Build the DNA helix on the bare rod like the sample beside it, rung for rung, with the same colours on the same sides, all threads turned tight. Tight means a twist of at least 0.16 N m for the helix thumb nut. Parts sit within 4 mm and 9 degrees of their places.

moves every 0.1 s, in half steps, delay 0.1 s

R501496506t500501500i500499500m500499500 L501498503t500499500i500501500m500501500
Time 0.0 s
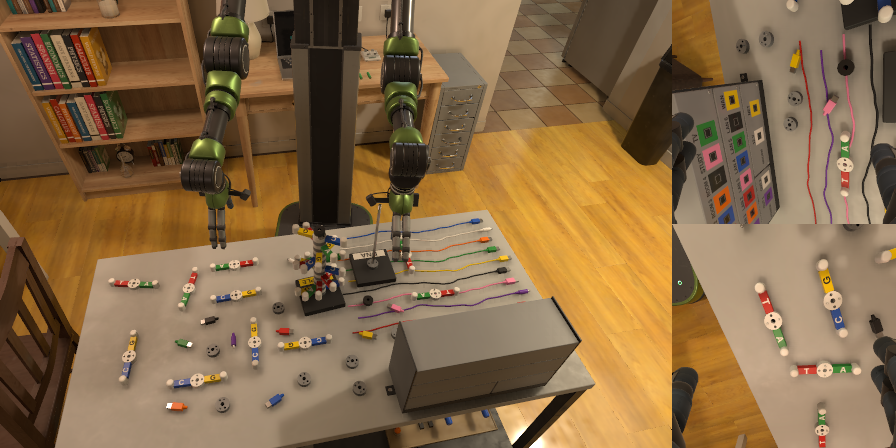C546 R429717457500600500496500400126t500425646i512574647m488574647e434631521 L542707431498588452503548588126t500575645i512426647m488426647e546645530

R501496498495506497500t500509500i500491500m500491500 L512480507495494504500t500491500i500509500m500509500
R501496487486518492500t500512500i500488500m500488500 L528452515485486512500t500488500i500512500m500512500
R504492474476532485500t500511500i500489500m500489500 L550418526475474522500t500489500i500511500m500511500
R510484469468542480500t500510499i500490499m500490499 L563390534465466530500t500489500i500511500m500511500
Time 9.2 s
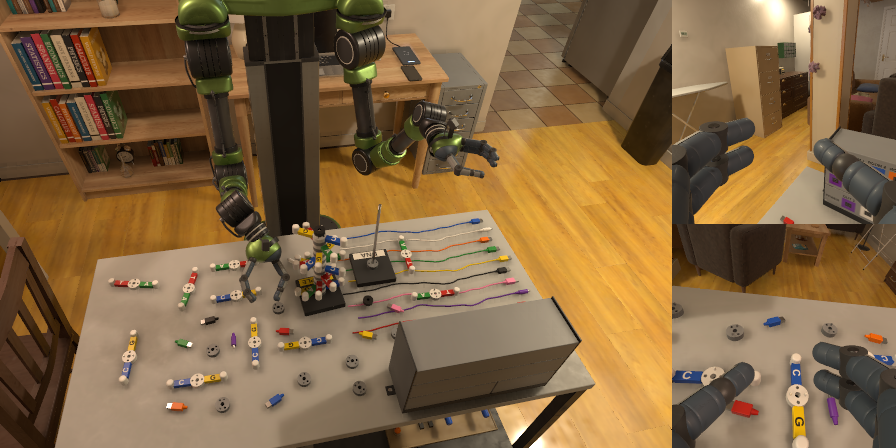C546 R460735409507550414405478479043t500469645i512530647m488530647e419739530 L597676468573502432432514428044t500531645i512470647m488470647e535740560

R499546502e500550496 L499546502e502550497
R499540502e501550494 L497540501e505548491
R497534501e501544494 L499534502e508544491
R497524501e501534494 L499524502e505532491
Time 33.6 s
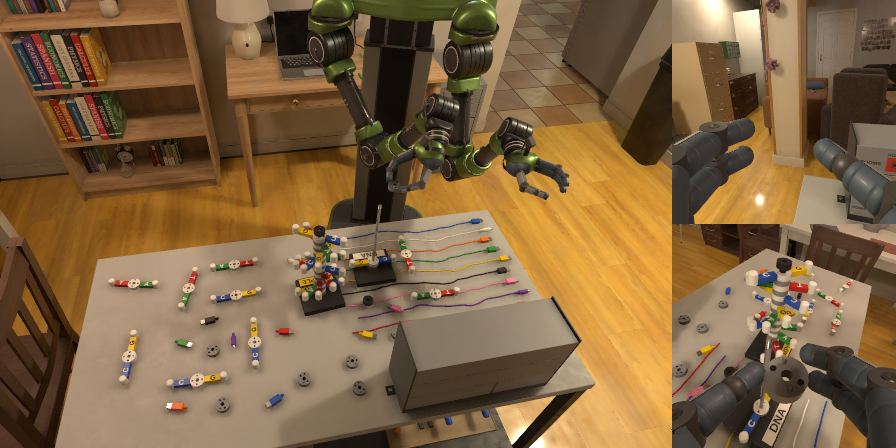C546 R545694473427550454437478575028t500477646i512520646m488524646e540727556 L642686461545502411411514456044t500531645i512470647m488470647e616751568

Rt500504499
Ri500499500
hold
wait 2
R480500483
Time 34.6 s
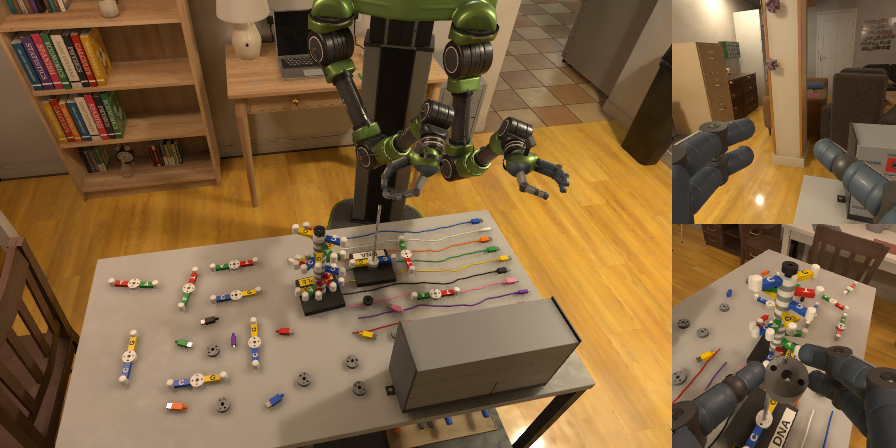C546 R538695466427550453437478574027t500478646i512519646m488524647e536727553 L642686461545502411411514456044t500531645i512470647m488470647e616751568

R472500476i500501500
R487504490i500499500m500495499
R494506499t500503500
R497510501
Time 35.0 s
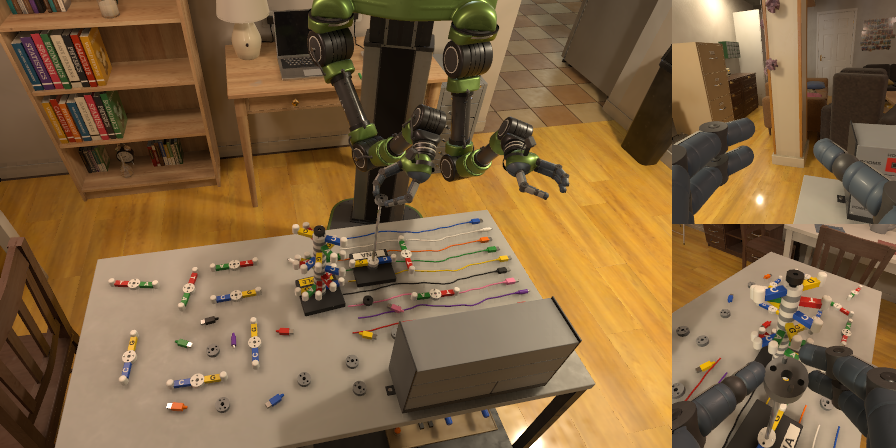C546 R535695462428550452436478574027t500478645i512519646m488524647e533727551 L642686461545502411411514456044t500531645i512470647m488470647e616751568

R498510503
R499508502
R498508503
R499506502
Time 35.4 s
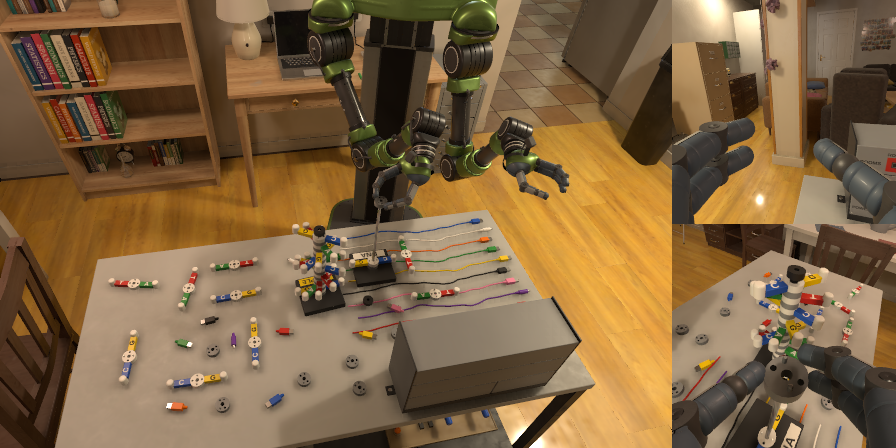C546 R535697462428550452436478574026t500478646i512518646m488524647e533728552 L642686461545502411411514456044t500531645i512470647m488470647e616751568

R498506503t500502499i500501500m500496499
Ri500502500m500497499
Rt500501499
hold
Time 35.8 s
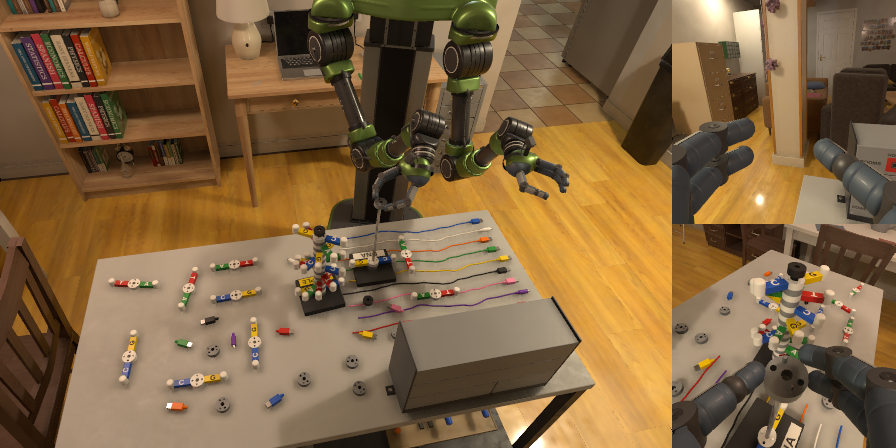C546 R535698462428550452436478574027t500477645i512520646m488524647e532728553 L642686461545502411411514456044t500531645i512470647m488470647e616751568

Rt500503499i500499500m500495499
hold
Rt500505499m500494499
R497498501504502498500
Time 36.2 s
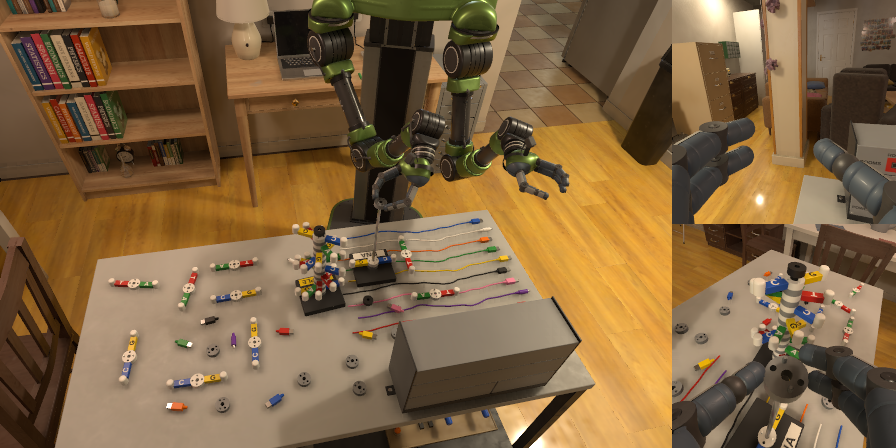C546 R535698462428550452436478574027t500478645i512519646m488524647e532728553 L642686461545502411411514456044t500531645i512470647m488470647e616751568

R497498501509504494500t500504500m500495499
Rt500502500
R497500501m500495499
R497502501503500499500
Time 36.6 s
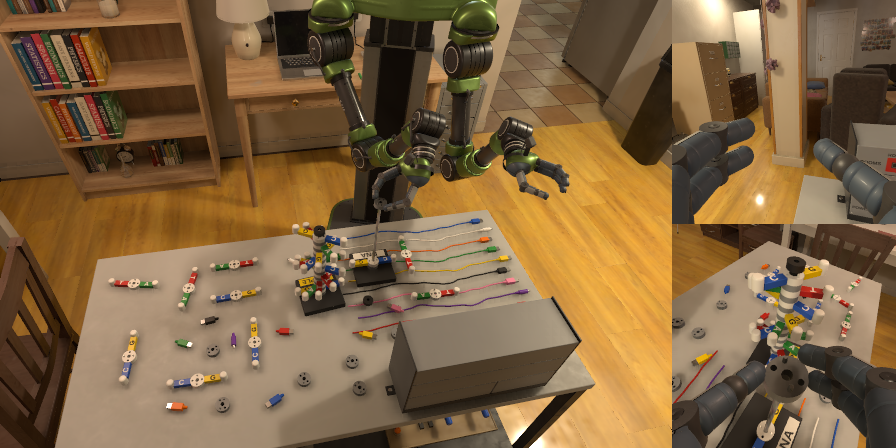C546 R535698462428554456437477574026t500478646i512519646m488524647e533727551 L642686461545502411411514456044t500531645i512470647m488470647e616751568

R499504502
R498506503i500501500m500496499
R498506503t500501499
R498504503m500497499
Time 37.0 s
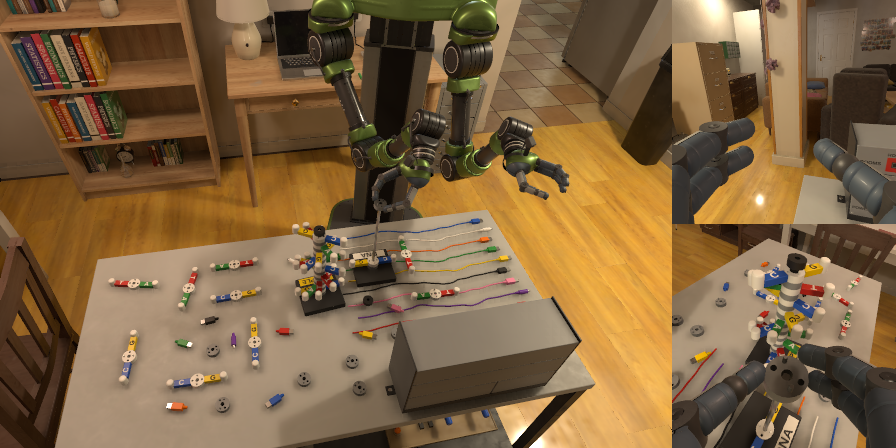C546 R535700462428554456437476574027t500478646i512519646m488524647e533727551 L642686461545502411411514456044t500531645i512470647m488470647e616751568

Ri500501500
Rt500503499m500496499
Rt500504499i500499500
Rm500495499
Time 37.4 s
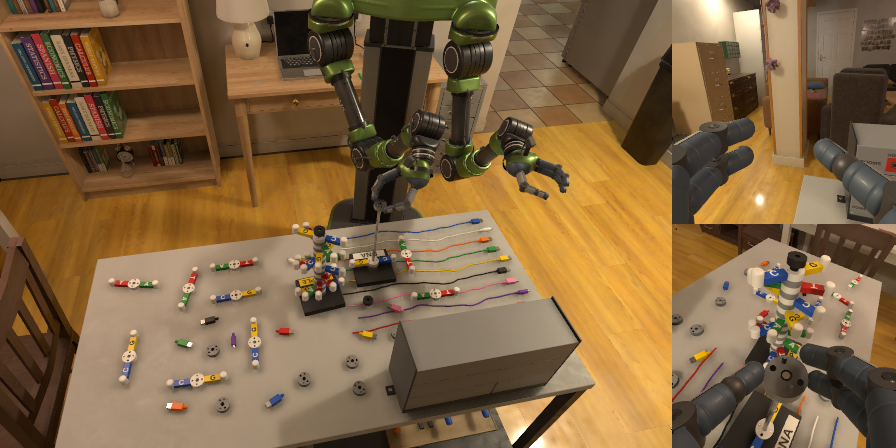C546 R535700462428554456437476574027t500478645i512520646m488524647e533727551 L642686461545502411411514456044t500531645i512470647m488470647e616751568

R499502502
R499522502
R499548502
R498580503t500503500
R498602503
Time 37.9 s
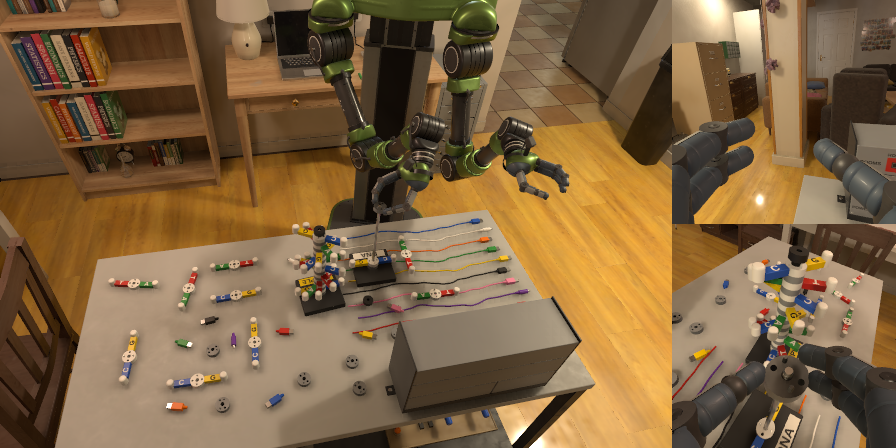C546 R535705462428554456437476574026t500478645i512519646m488524647e531730554 L642686461545502411411514456044t500531645i512470647m488470647e616751568

R498614503
R498618503
R498620503
R499620502t500502499i500501500m500496499
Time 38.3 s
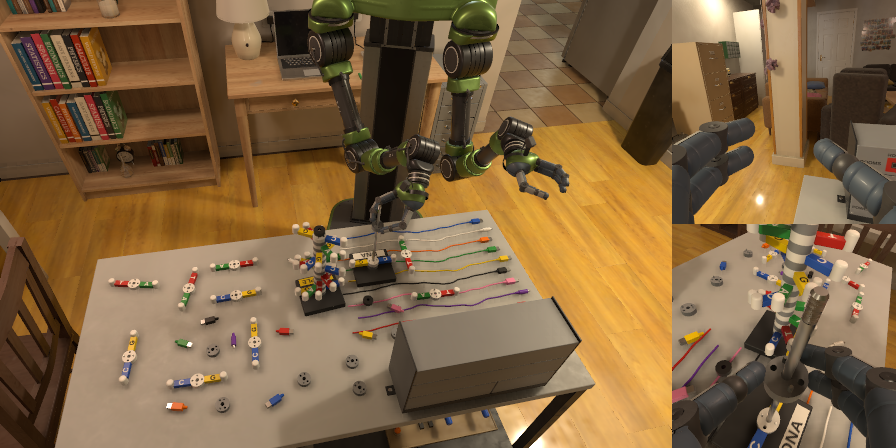C546 R535725462428554456437476574026t500478646i512519646m488524647e526738562 L642686461545502411411514456044t500531645i512470647m488470647e616751568

R499618502
R499612502t500501499m500497499
R498590503i500501500
R498568503t500503499m500496499
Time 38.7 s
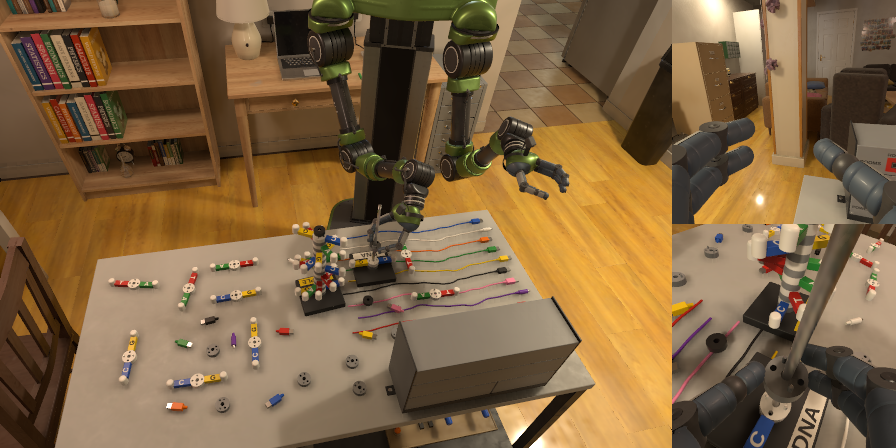C546 R535745462428554456437476574027t500477645i512520646m488524647e522743569 L642686461545502411411514456044t500531645i512470647m488470647e616751568

R498542503i500499500m500495499
R499528502
R499520502t500504500
R499518502
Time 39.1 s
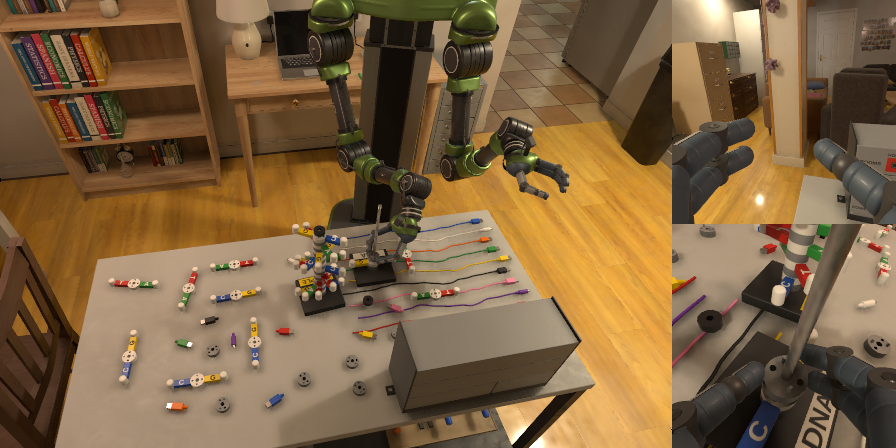C546 R535753462428554456437476574027t500477645i512519646m488524647e521744570 L642686461545502411411514456044t500531645i512470647m488470647e616751568

hold
hold
hold
Rt500502499m500497499 L477520495504510498500
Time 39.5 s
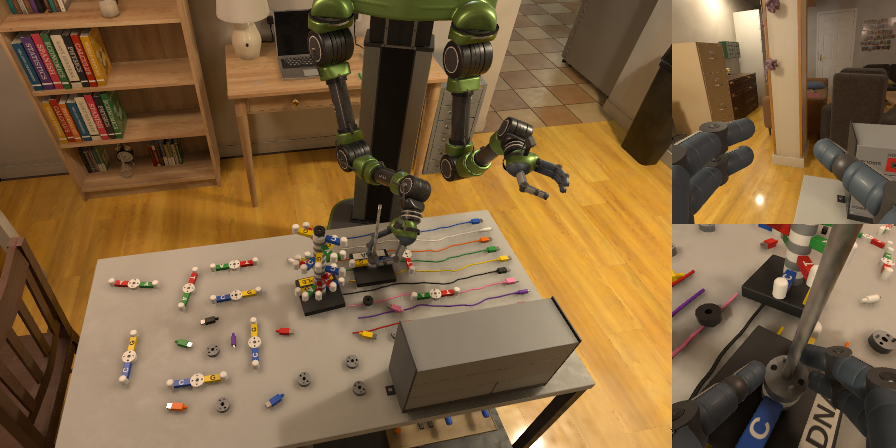C546 R535755462428554456437476574026t500478646i512519646m488524647e521744571 L642686461545502411411514456044t500531645i512470647m488470647e616751568

R499496502t500501500m500499500 L453544488509520496500
Rt500499500i500501500m500501500 L428574479515534495500
R499492502 L412588474520544494500
R501474506t500498500i500503500m500502500 L406596470523550493500
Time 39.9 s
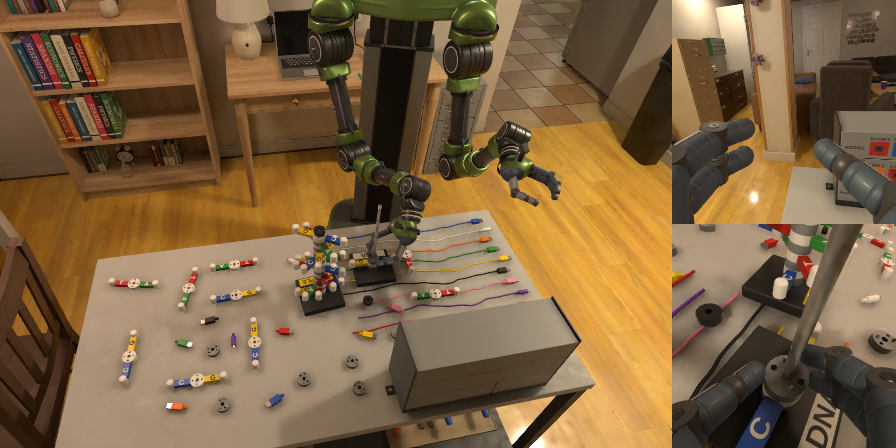C546 R535755462428554456437476574028t500477646i512519646m488525647e521744571 L634694458533507406407518469044t500531645i512470647m488470647e614752571

R510454511t500497500i500504500m500503500 L402598468526554492500
R534444525t500491500i500509500m500507500 L402598468526556492500
R551442543497500501500t500493499i500508500m500504499 L401596470526558492500
R532434562491496506500 L401596470526556492500
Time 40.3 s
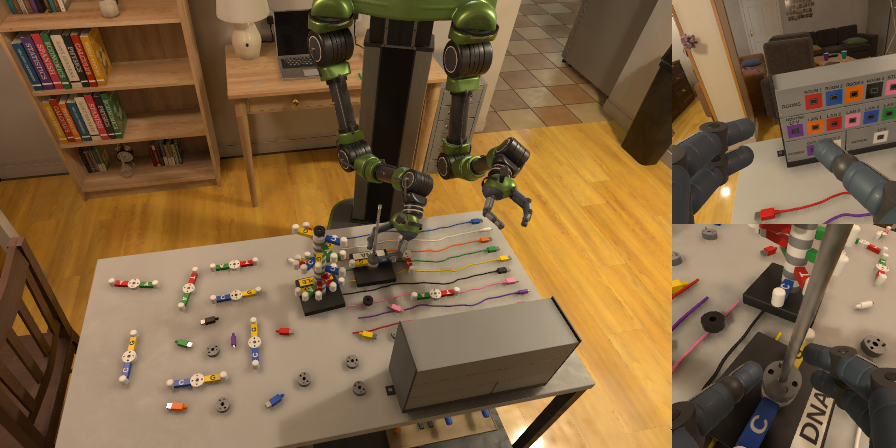C546 R538748464428554456437476574039t500472646i512525646m488529647e523743570 L616712452502520402403525503044t500531645i512470647m488470647e614752569

R489426575484494511500 L402596468526554492500
R433428574482492515500i500502500 L400596467524552491500
R395434565481492516500 L398598468524550491500
R371442550482494515500 L399600469523548493500
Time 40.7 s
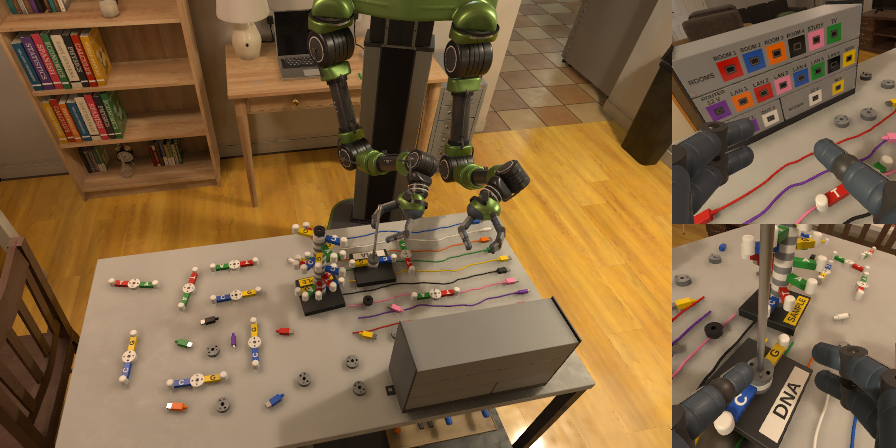C546 R535736476427546448435479573044t500469645i512529646m488530646e518748581 L599730447473535410411526537044t500531645i512470647m488470647e613749561

R363446540482494515500 L407602471523546493500
R359450531482494515500 L426594476519542495500
R356452524482494515500 L447580484515536495500
R355454519483494513500 L470550491509522496500
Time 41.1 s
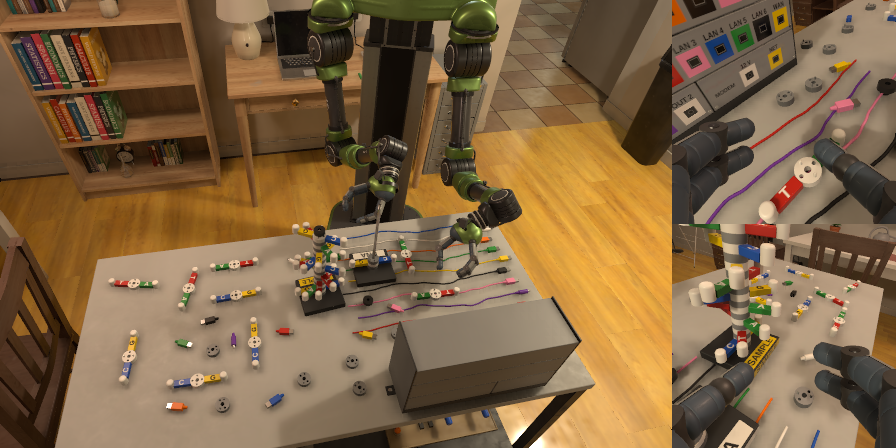C546 R512726482427534441433481572044t500469645i512530646m488530646e506753592 L583748442452547426425523563044t500531645i512470647m488470647e612746552

R355454514483494513500 L487522499
R356452513484494514500 L497504501503502499500
R357450511485494512500
R359444512485494512500
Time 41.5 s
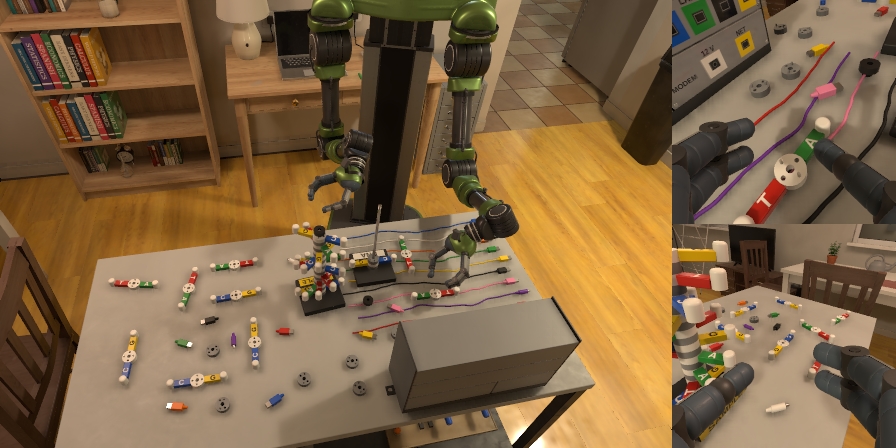C546 R486718484427522435432483571044t500469645i512530646m488530646e499754601 L580752441448550431430522568044t500531645i512470647m488470647e612745550

R361442513487496511500
R362436519487496511500
R364432522488496509500
R368428527488496509500
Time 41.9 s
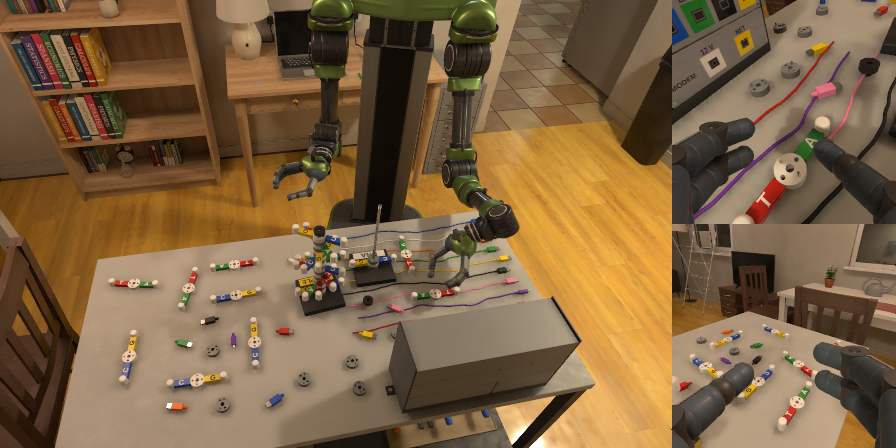C546 R462708486428513431430485570044t500469645i512530646m488530646e497754601 L580753441448550431430521569044t500531645i512470647m488470647e612745550

R371426531490496508500
R376424534491498506500
R382424536492498505500
R400434533492498505500
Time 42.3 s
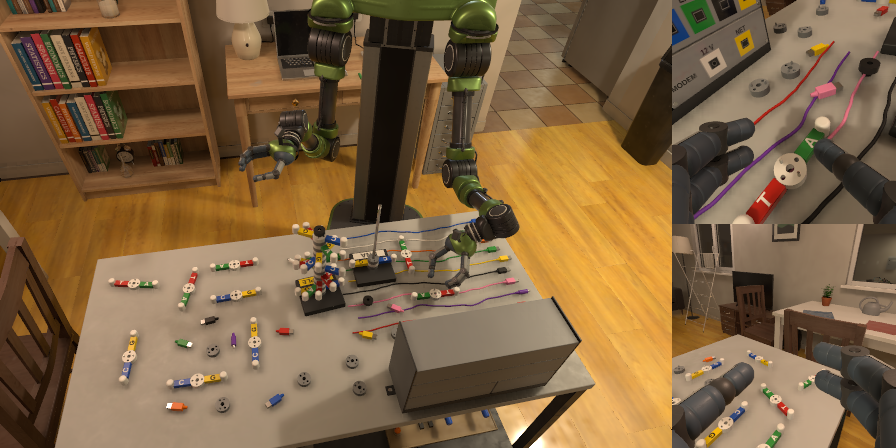C546 R439695491430505429429486569044t500469645i512530646m488530646e491753593 L580753441448550431430521568044t500531645i512470647m488470647e612745550

R421448526
R453468516
R479484508
L501498503
